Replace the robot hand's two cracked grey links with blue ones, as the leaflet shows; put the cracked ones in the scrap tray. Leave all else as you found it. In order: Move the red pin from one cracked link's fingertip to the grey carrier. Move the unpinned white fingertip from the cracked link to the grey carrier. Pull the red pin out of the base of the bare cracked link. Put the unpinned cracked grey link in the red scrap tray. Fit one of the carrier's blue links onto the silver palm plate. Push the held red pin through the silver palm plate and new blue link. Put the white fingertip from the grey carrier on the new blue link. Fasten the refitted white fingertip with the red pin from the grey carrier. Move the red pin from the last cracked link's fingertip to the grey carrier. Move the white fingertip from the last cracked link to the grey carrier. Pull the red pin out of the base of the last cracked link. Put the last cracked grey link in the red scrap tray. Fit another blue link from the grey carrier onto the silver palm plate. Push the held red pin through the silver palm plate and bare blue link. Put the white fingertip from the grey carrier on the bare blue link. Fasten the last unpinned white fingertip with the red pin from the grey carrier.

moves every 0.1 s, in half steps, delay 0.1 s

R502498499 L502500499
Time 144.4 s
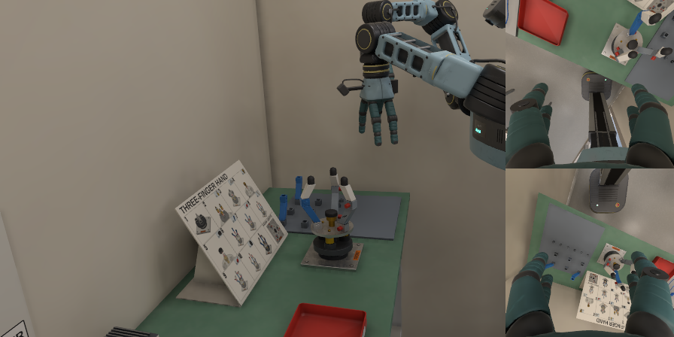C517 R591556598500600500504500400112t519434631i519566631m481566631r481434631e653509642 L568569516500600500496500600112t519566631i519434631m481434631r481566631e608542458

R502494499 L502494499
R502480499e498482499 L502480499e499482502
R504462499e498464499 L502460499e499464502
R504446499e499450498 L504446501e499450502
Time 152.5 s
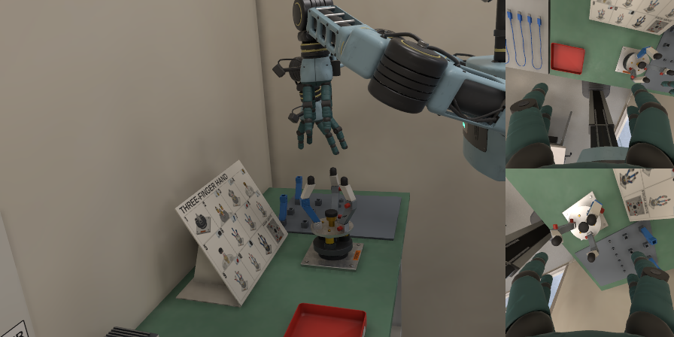C517 R542585564519597513437502578112t519434631i519566631m481566631r481434631e594525600 L530553493500600500519500598112t519566631i519434631m481434631r481566631e556525426

R532470527524502477500
R524478519517502484500
R514486510
R507492504
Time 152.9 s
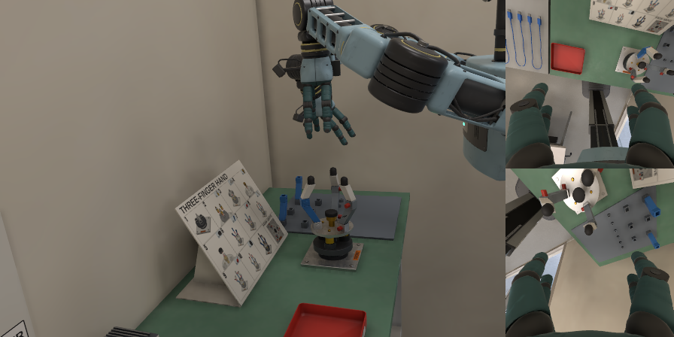C517 R547580569532591526438499578112t519434631i519566631m481566631r481434631e593522597 L530553492500600500519500598112t519566631i519434631m481434631r481566631e556525426

R504496501502500499500
hold
hold
hold
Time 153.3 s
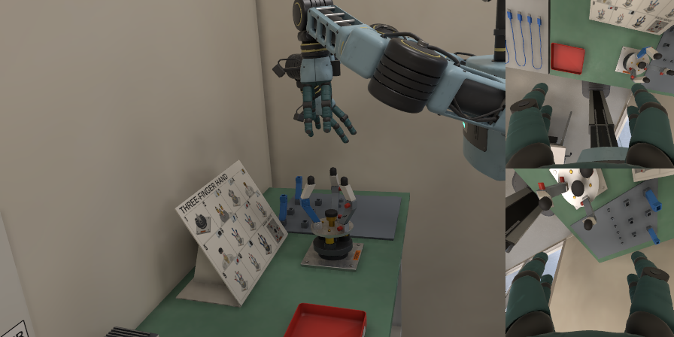C517 R548579570535589529438499578112t519434631i519566631m481566631r481434631e593522597 L530553493500600500519500598112t519566631i519434631m481434631r481566631e556525426

hold
hold
R504498499
hold
hold
R504500499
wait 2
R499512481t500508500i500492500m500492500r500508500 L507518481t500492500i500508500m500508500r500492500e506504479
R494528459t500512500i500488500m500488500r500512500 L511540464500498500500t500488500i500512500m500512500r500488500e514500454
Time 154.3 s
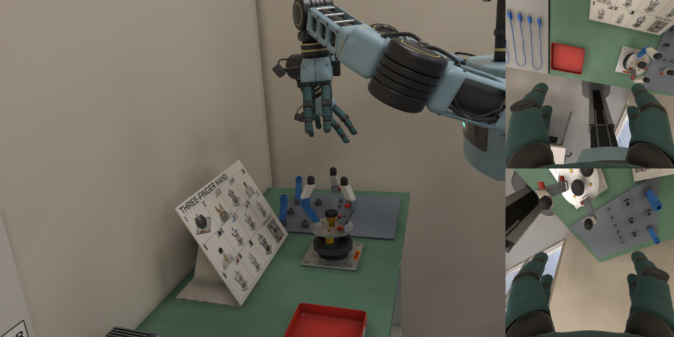C517 R549579570535589529438499578112t519434631i519566631m481566631r481434631e593522597 L530553493500600500519500598112t519566631i519434631m481434631r481566631e556525426

R488548429500498500500t500511500i500489500m500489500r500512500 L518564440500486500500t500488500i500512500m500512500r500488500e523506427
R482564402501496498500t500511500i500489500m500489500r500511500 L520580423500468500500t500489500i500511500m500511500r500489500e526518416
R480576385501492498500t500511500i500489500m500489500r500511500 L525596411500442500500t500489500i500511500m500511500r500489500
R480582379501492496500t500511500i500489500m500489500r500511500 L527602406500420500500t500489500i500511500m500511500r500489500
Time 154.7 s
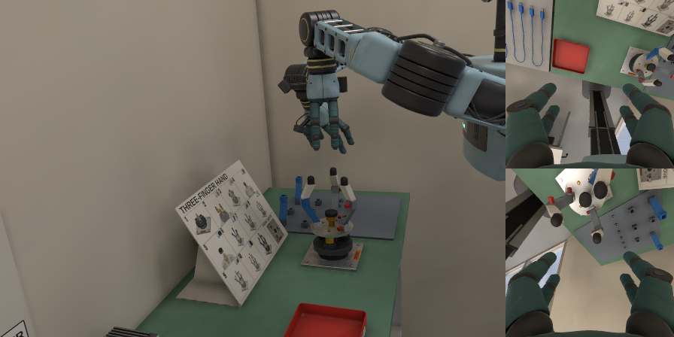C517 R547584563535589529438499578093t519446631i519555631m481555631r481446631e587525590 L532561486500600499515501599092t519554631i519445631m481445631r481555631e560526415

R481592383504494493500t500511500i500489500m500489500r500511500 L527606404501408498500t500489500i500511500m500511500r500489500
R486602395509500490500t500511500i500489500m500489500r500511500e448572383 L529606406501408498500t500489500i500511500m500511500r500489500
R497614423511506490500t500511500i500489500m500489500r500511500e461576397 L529602411501424498500t500489500i500511500m500511500r500489500
R511618451510508492500t500512500i500489500m500489500r500511500 L527594418500446500500t500488500i500511500m500511500r500489500
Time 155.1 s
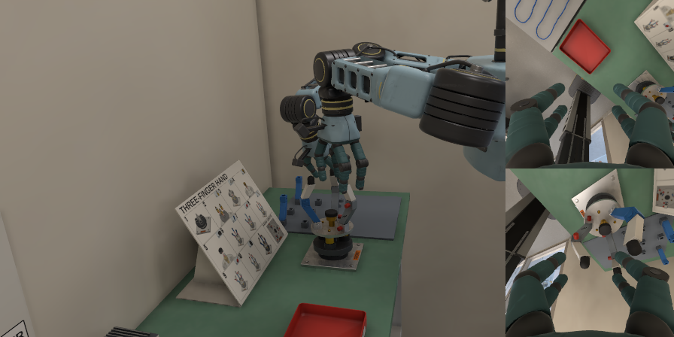C517 R543602540539586534435500576064t519461631i519541632m481541632r481459632e576535572 L537581467500600500461500592063t519539631i519459631m481459631r481541631e568535398

R521600483507506496500t500512500i500489500m500489500r500512500 L523578434498470499500t500488500i500512500m500512500r500488500
R526576505t500513500i500488500m500488500r500512500 L519558451498486499500t500487500i500512500m500512500r500488500
R519544513500502500500t500506499i500487499m500487499r500513499 L513534472t500489500i500513500m500513500r500487500
R512520509t500506499i500494499m500494499r500506499 Lt500494499i500512499m500512499r500488499
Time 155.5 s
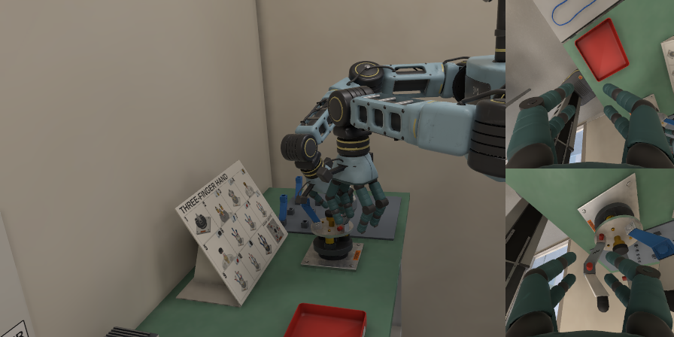C517 R545619534544582537438498578036t519476632i519528632m481528632r481472632e573546563 L540596454500600501439499580036t519524631i519472632m481472632r481528632e577542387

Rt500504500i500494500m500494500r500506500 Lt500496499i500506499m500506499r500494499
Rt500503500i500495499m500495499r500505499 Lt500496499i500504499m500504499r500496499
Rt500512496i500481493m500481493r500519493 Lt500491498i500512496m500512496r500488496
Rt500505499i500492498m500492498r500508498 Lt500498499i500506498m500506498r500494498
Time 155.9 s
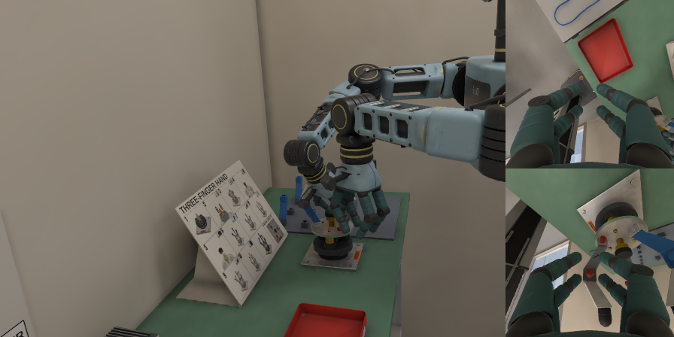C517 R546622535544582536438499579023t519482631i519521631m481521631r481480631e573547564 L541598453500600500439500579019t519517631i519482631m481482631r481518631e578543386

Rt500498501i500502501m500502501r500498501 Lt500493497i500514495m500514495r500486495
R503498505 Lt500505501i500495502m500495502r500505502
L503496505t500505502
hold
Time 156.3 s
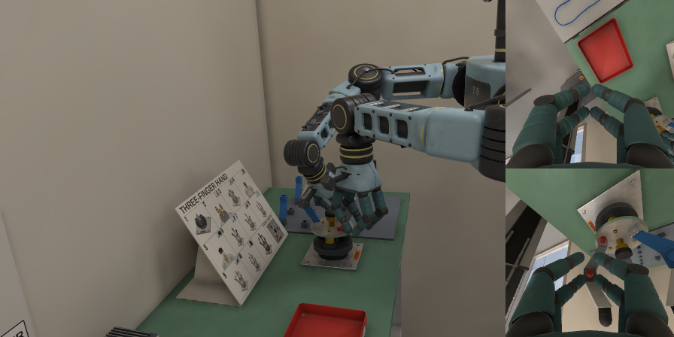C517 R546622535544582536438499579015t519484631i519515630m481515630r481486630e573547564 L541598453500600500439500579002t519511629i519492628m481492628r481508628e578543386

R503500503 L503498503
hold
hold
R513512507
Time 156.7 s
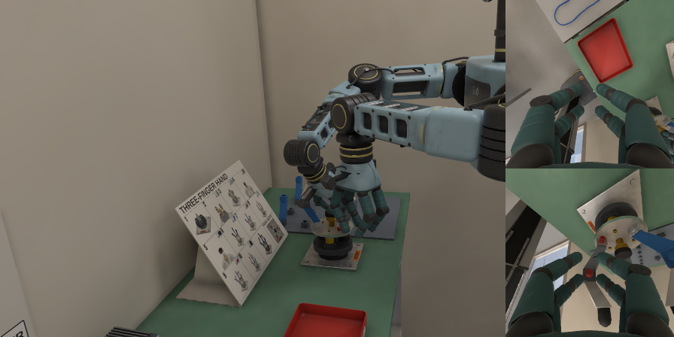C517 R546622535544582536438499579019t519482631i519518631m481517631r481483631e573547565 L541598453500600500439500579016t519516631i519484631m481484631r481516631e578543386

R520524511500498500500
R518524511
hold
hold
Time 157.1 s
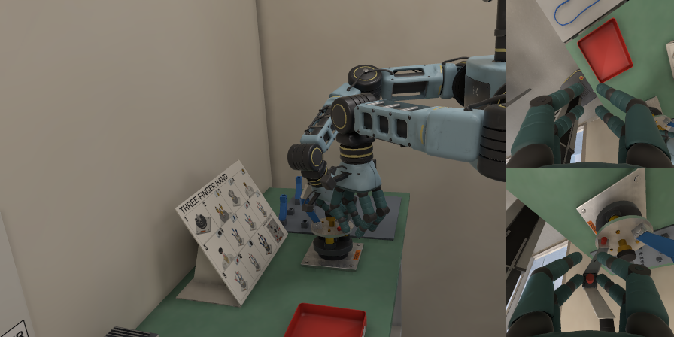C517 R548625537544582537438499578019t519482631i519518631m481518631r481483631e573548566 L541598453500600500439500579016t519516631i519484631m481484631r481516631e578543386

hold
hold
Rt500505500i500496500m500496500r500504500
hold
Rt500505500i500496500m500496500r500504500
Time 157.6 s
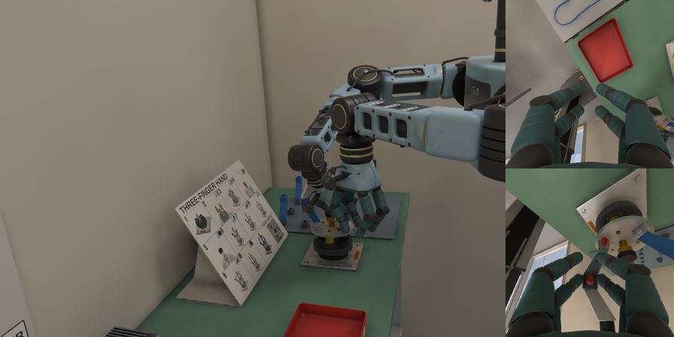C517 R549626537544582537438499578015t519485631i519516631m481516631r481484631e573548566 L541598453500600500439500579016t519516631i519484631m481484631r481516631e578543386

Rt500505500i500496500m500496500r500504500
Rt500505500i500496500m500496500r500504500
Rt500505500i500496500m500498500r500502500
Rt500506500i500496500m500501500r500499500
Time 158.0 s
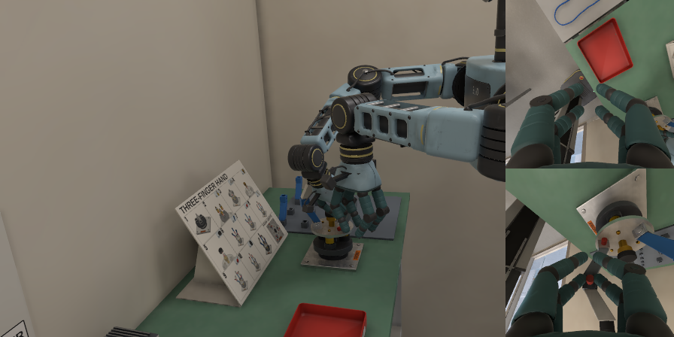C517 R548626537544582537438499578005t519491631i519512631m481513631r481487631e573548566 L541598453500600500439500579016t519516631i519484631m481484631r481516631e578543386

Ri500496501
Ri500496501
Ri500495500
Rt500504498i500495497m500494498r500506498
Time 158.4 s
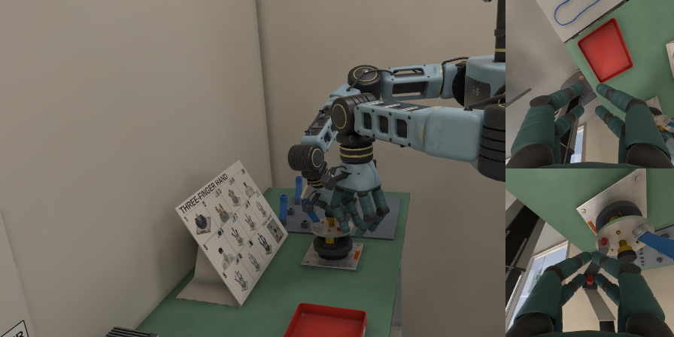C517 R548626537544582537438499578000t519495632i519509632m481514631r481486631e573548566 L541598453500600500439500579016t519516631i519484631m481484631r481516631e578543386

Rt500509496i500488494m500487495r500513495
Rt500514493i500482490m500481492r500519492
Rt500514493i500481490m500480491r500519491
R497500497m500481491r500519491
R483498487
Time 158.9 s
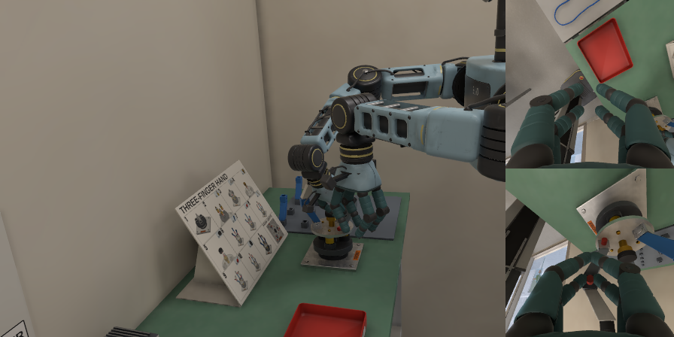C517 R549626537544582537438499578000t519497631i519507631m481512631r481489631e573548566 L541598453500600500439500579016t519516631i519484631m481484631r481516631e578543386

R467498475499500502500
R457496468498500501500
R448482468489498501500
R440456476477494500500
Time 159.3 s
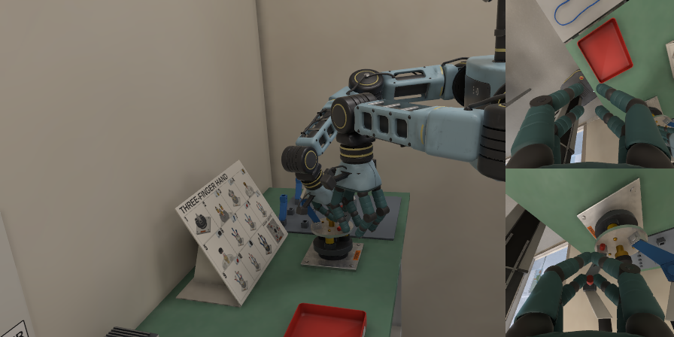C517 R543626533544582536438499578000t519497631i519507631m481511631r481489631e573551560 L541598453500600500439500579016t519516631i519484631m481484631r481516631e578543386

R436424498463488499500
R443396529450486495500e502462525
R455382561437484494500e507450568
R473380588429484496500
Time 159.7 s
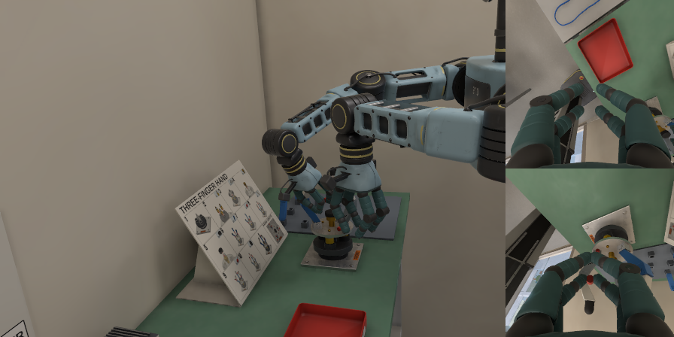C517 R532615531544587522434515574000t519497631i519507631m481511631r481489631e573549557 L541598453500600500439500579016t519516631i519484631m481484631r481516631e578543386

R490396611425486501500
R504418627424490507500
R518450637426496514500
R529484642430502523500e584516654
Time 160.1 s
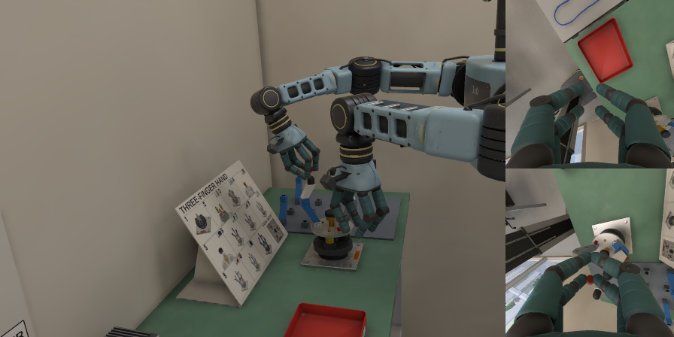C517 R528596547544589487428543555000t519497631i519507631m481511631r481489631e577542580 L541598453500600500439500579016t519516631i519484631m481484631r481516631e578543386

R538522640436506533500
R544554633441510543500
R547582622450514549500
R546602609459514553500
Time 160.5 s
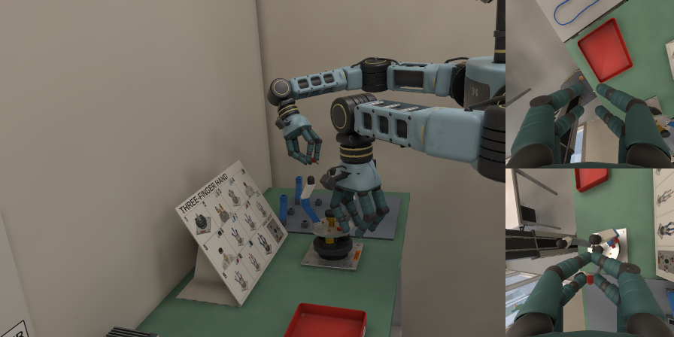C517 R533598570527583451420548537000t519497631i519507631m481511631r481489631e594547607 L541598453500600500439500579016t519516631i519484631m481484631r481516631e578544386

R546614595467514554500e614554563
R544624584474514553500
R542632571478514552500
R540640562483512551500
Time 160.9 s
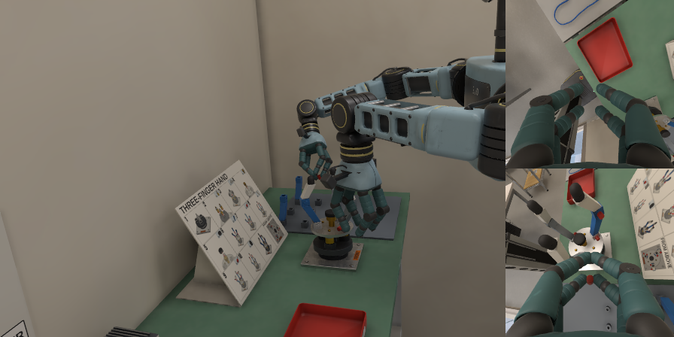C517 R539617587497573431411529534000t519497631i519507631m481511631r481489631e615557620 L541598453500600500439500579016t519516631i519484631m481484631r481516631e578543386

R534638552485510548500
R528632542487508542500
R522616528490506530500e498582475
R513592514493504519500e493576469
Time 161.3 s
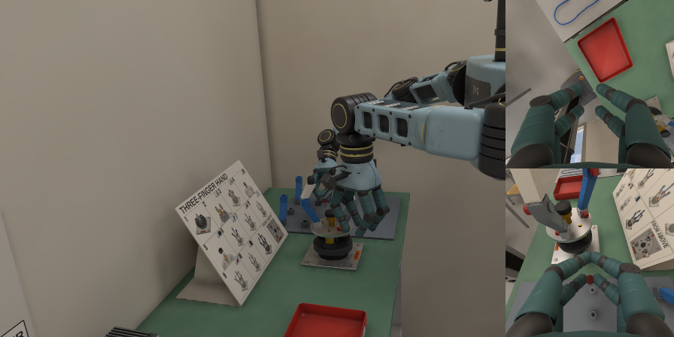C517 R545640597473560425408507538000t519497631i519507631m481511631r481489631e623568621 L541598453500600500439500579016t519516631i519484631m481484631r481516631e578543386

R508562502e492558473
R505532495499502504500e493530486
hold
hold
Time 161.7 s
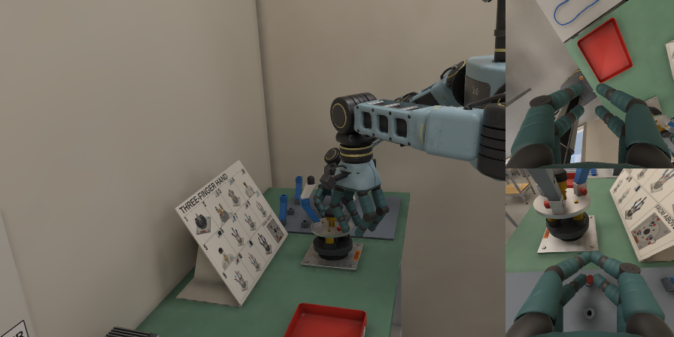C517 R546653600467555423408500539000t519497631i519507631m481511631r481489631e622578617 L541598453500600500439500579016t519516631i519484631m481484631r481516631e578543386

R501500498
R501500498
hold
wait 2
R503500495498500499500
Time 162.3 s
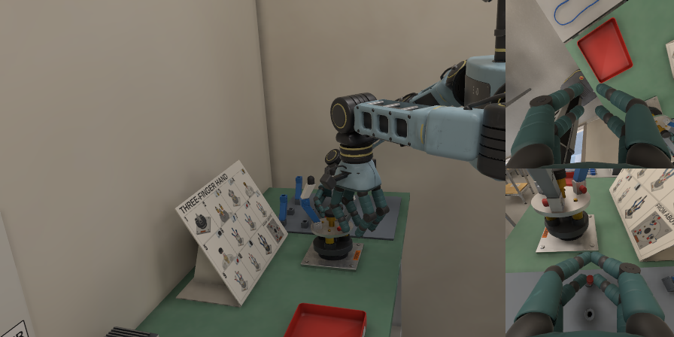C517 R546653599467555424408500540000t519497631i519507631m481511631r481489631e622579616 L541598453500600500439500579016t519516631i519484631m481484631r481516631e578543386

R502502492
R502508492
R502512494e496518491
R501516496e495522486
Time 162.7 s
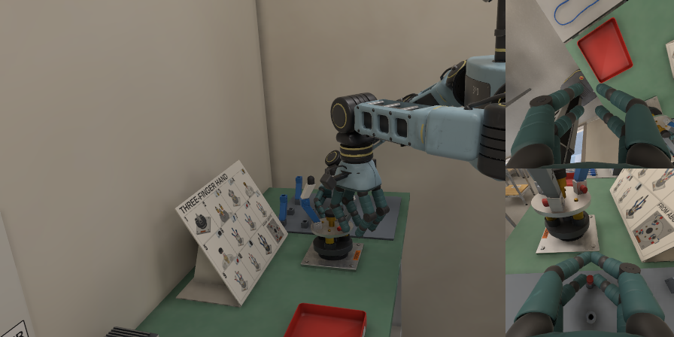C517 R546654598467555423408500540000t519497631i519507631m481511631r481489631e622579616 L541598453500600500439500579016t519516631i519484631m481484631r481516631e578543386

R501518496e493522486
R502514499
hold
hold
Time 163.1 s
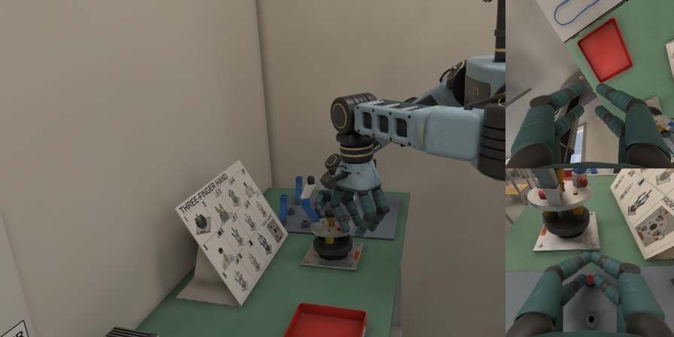C517 R546657598467554423408500540000t519497631i519507631m481511631r481489631e621583614 L541598453500600500439500579016t519516631i519484631m481484631r481516631e578543386

hold
hold
hold
R501498496
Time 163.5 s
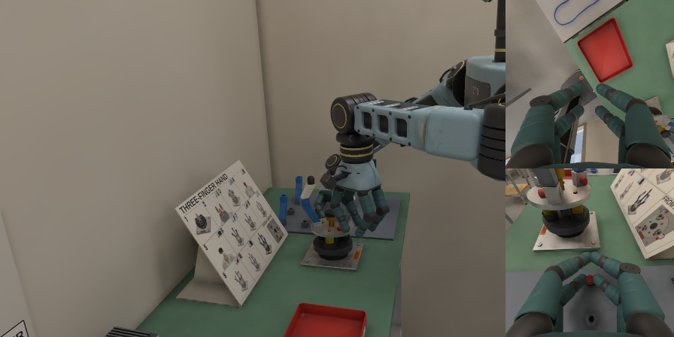C517 R546657598467555423408500540000t519497631i519507631m481511631r481489631e621583614 L541598453500600500439500579016t519516631i519484631m481484631r481516631e578543386

hold
R501498496
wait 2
Rt500510494i500484491m500484492r500516492
Rt500498498i500496496m500494497r500505497
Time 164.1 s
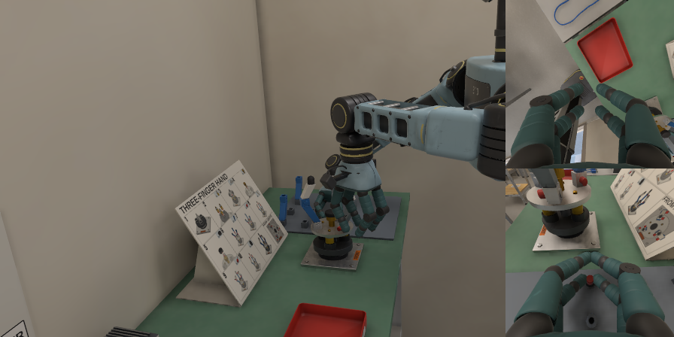C517 R546657598467555423408500540000t519497631i519507631m481511631r481489631e621583614 L541598453500600500439500579016t519516631i519484631m481484631r481516631e578543386

Rt500485500i500510499m500506500r500493500
Rt500482501i500515501m500511501r500489501
Rt500485501m500512501r500488501
Ri500509501m500508501r500492501
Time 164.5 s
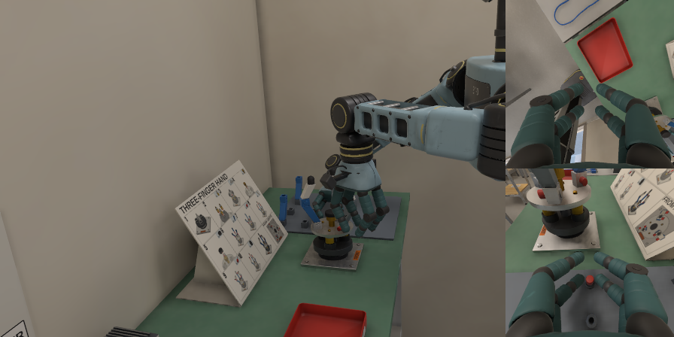C517 R546657598467555423408500540018t519482631i519516631m481518631r481482631e621583614 L541598453500600500439500579016t519516631i519484631m481484631r481516631e578543386

Rm500503500r500497500
hold
hold
hold
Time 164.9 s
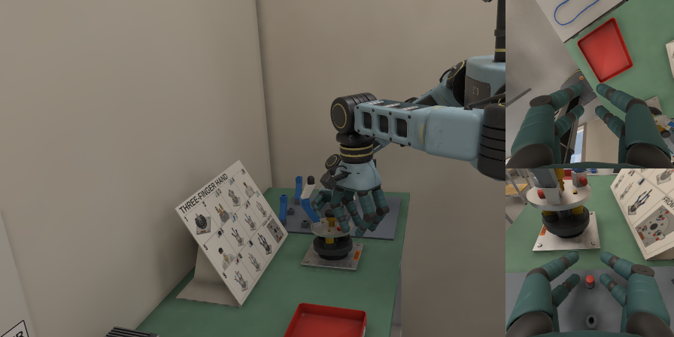C517 R546657598467555423408500540028t519478631i519522631m481523631r481477631e621583614 L541598453500600500439500579016t519516631i519484631m481484631r481516631e578543386

R503494503
R508490510e506504500
R513476522502498501500
R519458532506496502500
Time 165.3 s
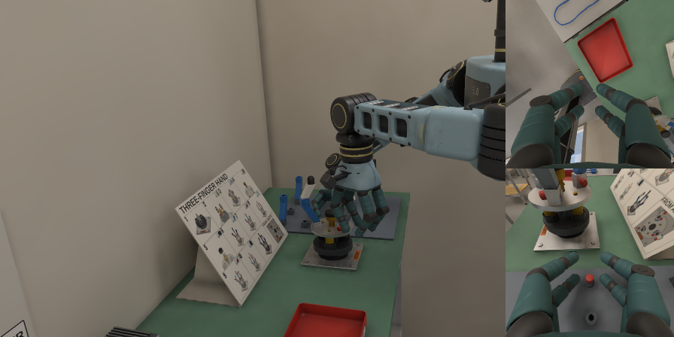C517 R546656599467555423408500540029t519478631i519522631m481523631r481477631e621583614 L541598453500600500439500579016t519516631i519484631m481484631r481516631e578543386

R517428529513492505500
R515396514523488508500
R511372490531484508500
R506360469535478507500
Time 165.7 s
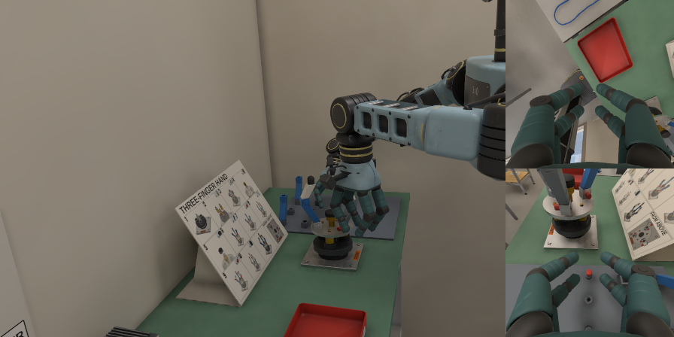C517 R548646603468560426407495536029t519478631i519522631m481523631r481477631e628575620 L541598453500600500439500579016t519516631i519484631m481484631r481516631e578543386

R503356449540474506500
R500360436542472507500
R499366423544468505500
R498374413546464506500
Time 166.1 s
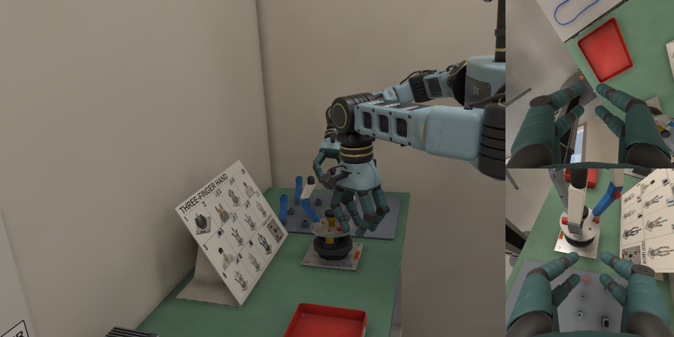C517 R549619595476576440403483517029t519478631i519522631m481523631r481477631e637561625 L541598453500600500439500579016t519516631i519484631m481484631r481516631e578543386

R499384401548460504500
R498396388551454503500e422496490
R502418374553448501500e390502478
R505444361553444501500e369500464
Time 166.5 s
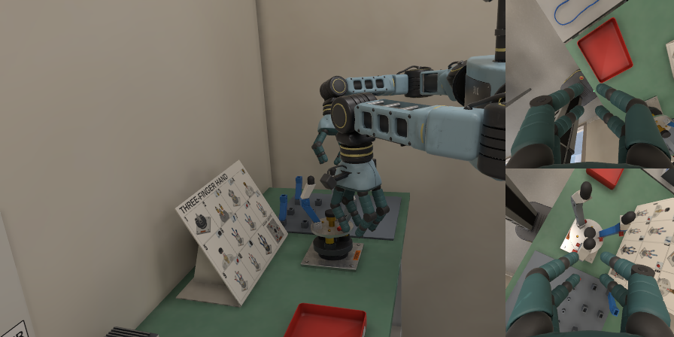C517 R549602581485589458402480492029t519478631i519522631m481523631r481477631e631558625 L541598453500600500439500579016t519516631i519484631m481484631r481516631e578543386

R508478359552442499500e360498449
R512512367549444496500e364500436
R514538392541452494500
R514552423531462493500
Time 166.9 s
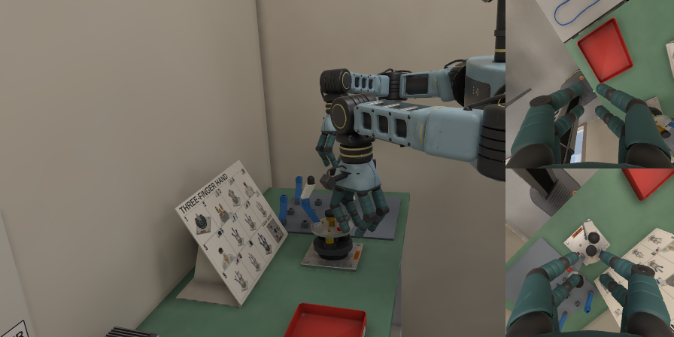C517 R551598555496599488414491450029t519478631i519522631m481523631r481477631e608558617 L541598453500600500439500579016t519516631i519484631m481484631r481516631e578544386

R512562455519476497500
R507568481509488498500
R505570495
R504568501
